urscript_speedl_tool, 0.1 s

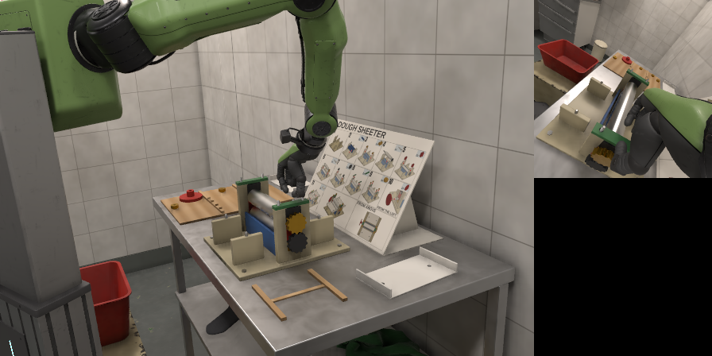R 32 364 1069, -6 100 -6, -41 3 91, 16, tips 17 25 106, 17 69 108, 6 43 74, -10 41 66. Base. Camera 533, -2 28 96, 100 6 0

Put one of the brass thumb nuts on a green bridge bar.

speedl(in_tool([0.012, -0.013, -0.070, 0.04, -0.04, 0.03]), a=5)
rq_move(211)
set_thumb([0.000, 0.000, 0.000])
set_index([0.000, 0.000, 0.000])
set_middle([0.000, 0.000, 0.000])
set_ring([0.000, 0.000, 0.000])
set_base([0.000, 0.000, 0.00])
